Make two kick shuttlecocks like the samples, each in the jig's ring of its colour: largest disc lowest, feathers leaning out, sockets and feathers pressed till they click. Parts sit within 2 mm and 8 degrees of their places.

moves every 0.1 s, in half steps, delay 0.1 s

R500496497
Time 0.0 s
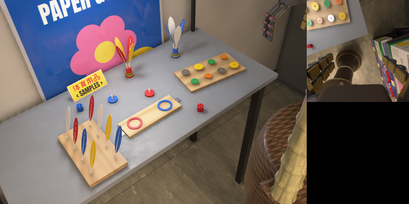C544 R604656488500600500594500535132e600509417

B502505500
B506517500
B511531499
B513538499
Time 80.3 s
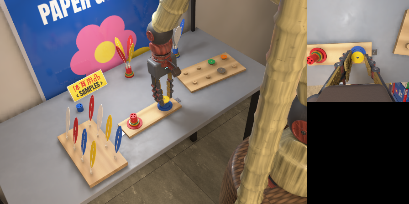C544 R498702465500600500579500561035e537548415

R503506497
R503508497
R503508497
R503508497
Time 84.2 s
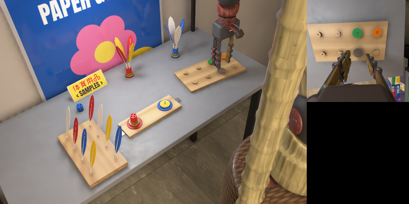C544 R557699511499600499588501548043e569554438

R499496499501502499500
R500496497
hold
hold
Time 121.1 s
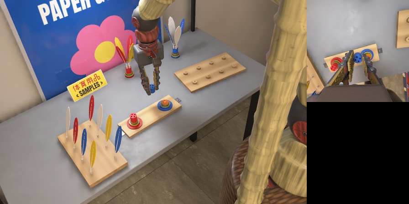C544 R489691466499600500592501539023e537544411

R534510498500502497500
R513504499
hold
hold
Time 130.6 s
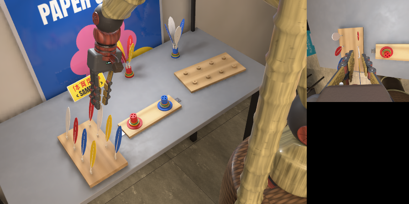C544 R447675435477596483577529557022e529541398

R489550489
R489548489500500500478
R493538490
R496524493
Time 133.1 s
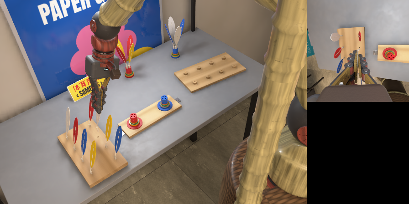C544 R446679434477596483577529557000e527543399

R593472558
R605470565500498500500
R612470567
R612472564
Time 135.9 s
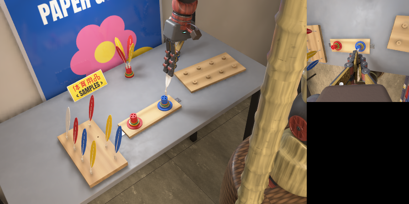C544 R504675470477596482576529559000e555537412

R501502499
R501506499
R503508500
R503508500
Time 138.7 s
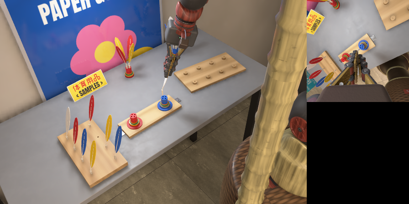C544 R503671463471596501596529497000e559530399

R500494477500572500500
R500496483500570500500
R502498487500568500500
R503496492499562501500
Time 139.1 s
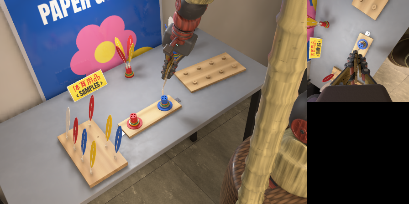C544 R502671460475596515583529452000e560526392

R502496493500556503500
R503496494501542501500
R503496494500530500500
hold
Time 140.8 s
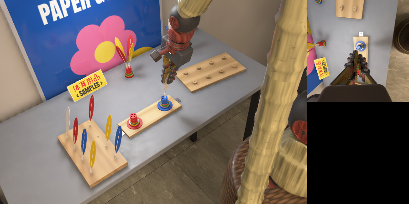C544 R503675458482596523560529425000e556525391

R503498500
R503502503
R503506503
R503510500
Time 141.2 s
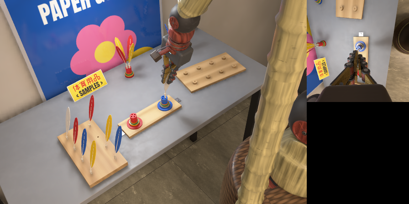C544 R503675458482596523560529425000e556526392

R503508497
R503508497
R503508497
R503510500
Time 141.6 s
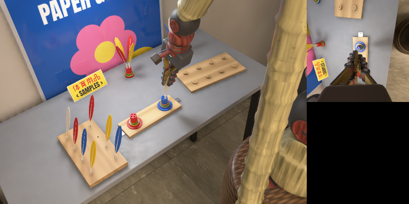C544 R503678458482596523560529425000e555527393

R503510500
R501512499
R501518499
R501520499
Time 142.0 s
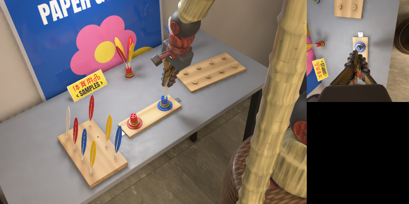C544 R503679458482595524559530425000e554527394

R503498500
hold
hold
R503498497
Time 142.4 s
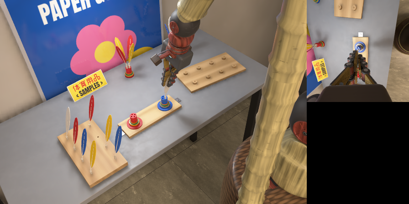C544 R503679458482596523560529425000e554527394

hold
hold
R503498497499500501510
R501498499499500501509
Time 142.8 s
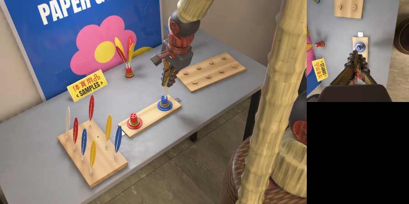C544 R503679458482596523560529425000e554527394

hold
hold
hold
hold
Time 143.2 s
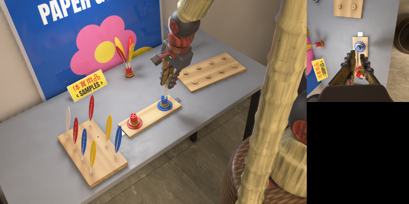C544 R502679458482596523559529425015e554527394

R504496499
hold
hold
hold
R504488496500500500507
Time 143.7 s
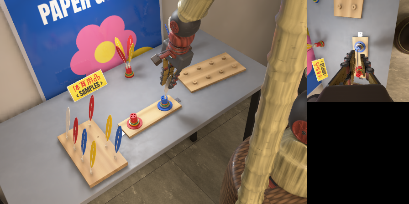C544 R503679458481596523559529425015e554527394

R507476493
R511456489
R513440485500496500500
R512432480500486500500
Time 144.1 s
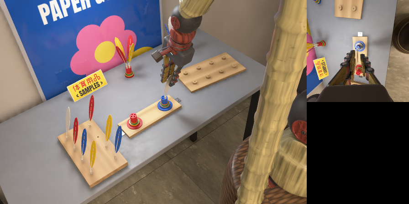C544 R504673457481596523560529425015e556525391

R507434476500474500500
R495450469500458500500
R476466461500442500500
R455486448499432499500
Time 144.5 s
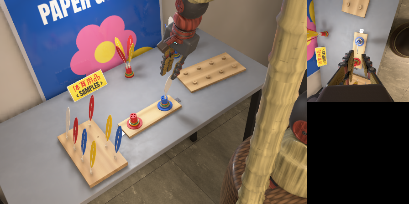C544 R504662451477596519574530440022e564520382

R437496438500426500500
R427506428500424500500
R420508424499422501500
R420512418499424501500
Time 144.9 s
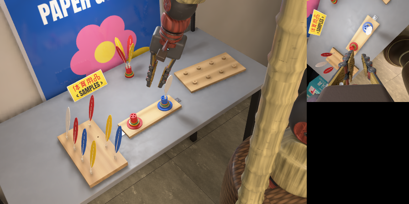C544 R491662439472596506594529483022e562521380

R421514415499424501500
R423522410499426501500
R426528410499428501500
R437532419499440501500
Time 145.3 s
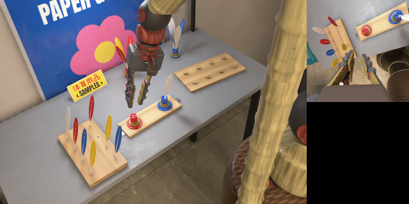C544 R475666423473596491590528532022e554525382

R451534436499454501500
R471528456499472501500
R486518477499486501500
R497508491499494501500
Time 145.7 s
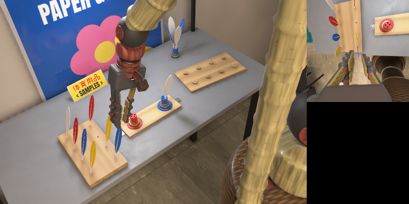C544 R465673411477596483578528556022e544529384

hold
hold
hold
R500504497
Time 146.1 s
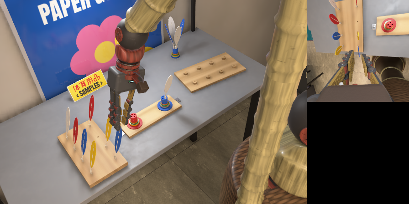C544 R465673411477596482577529557022e542530384

R497512497
R493530493501500501500
R489542491
R489550489
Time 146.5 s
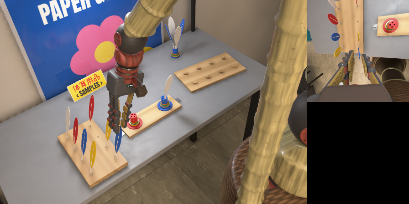C544 R464678410477596483577529557022e540532385

R489548489499502501478
R493538493
R497522494500500503500
R500508497
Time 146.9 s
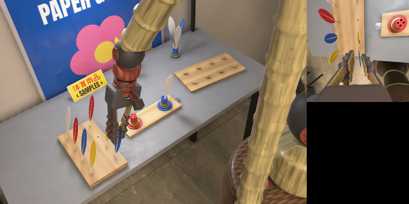C544 R461687409476596482577529556022e534537388

hold
hold
hold
hold
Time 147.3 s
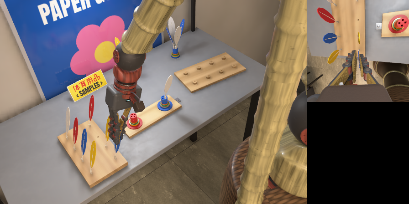C544 R461688408476595483577530557003e533538388

hold
hold
hold
R503492497
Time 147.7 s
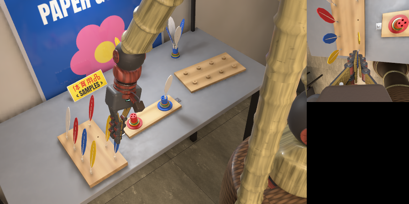C544 R461688408476595483577530557000e533538388

R503488497500500500500
R501478499
R501470499
R504466499
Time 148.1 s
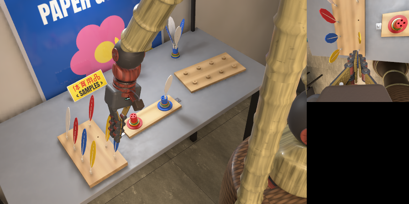C544 R461686408476596483577529557000e534537387

R504468499
R504474499
R501480499
hold
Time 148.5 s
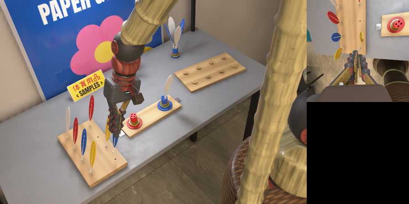C544 R461680408476595483577530557000e537534386

hold
hold
R511496511
R521494527
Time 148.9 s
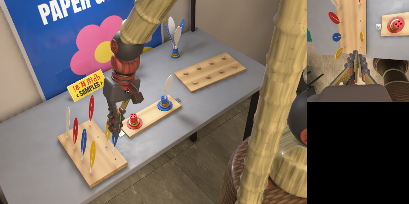C544 R461680408476596483577530557000e537534386

R537490553
R551484576
R562478598
R566472614
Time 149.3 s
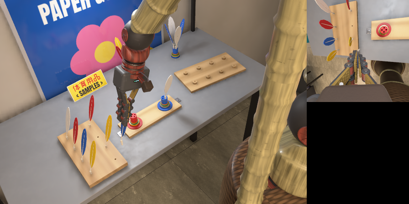C544 R469678420475595482576530557000e541533389

R569470620501498499500
R569468623
R568468621
R569468620
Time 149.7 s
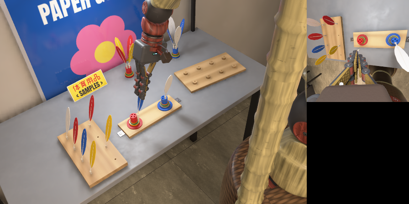C544 R482673444475595482576531557000e547533398

R576474610503498497500
R581478597
R575490572501498499500
R563500550501498499500
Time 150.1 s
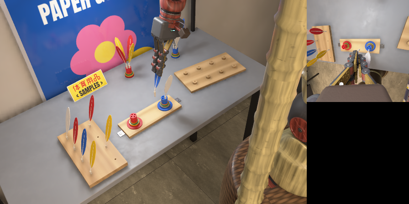C544 R496668465476595482575530558000e553534407

R542508526
R522510512501498499500
R510508502
hold
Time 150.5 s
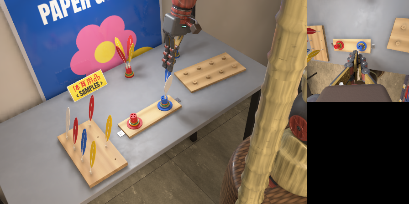C544 R504670471477596482575530559000e556535411

hold
hold
R506506497
R506516494500502500500
R504520496
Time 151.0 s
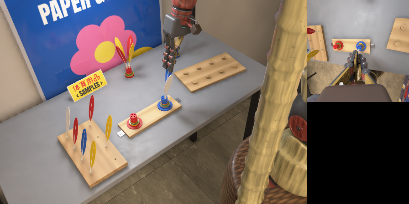C544 R504671471477596482575529560000e556536411

R501514499
hold
R501500499
hold
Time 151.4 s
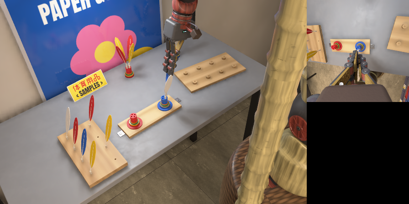C544 R504675470477596482575529559000e555537413

hold
R501498499
R501502499
R501506499
R501510499
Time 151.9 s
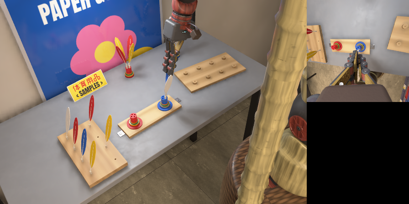C544 R504675470477596482575529559000e555537413

R501510499
R503508497
R503508497
R504508499
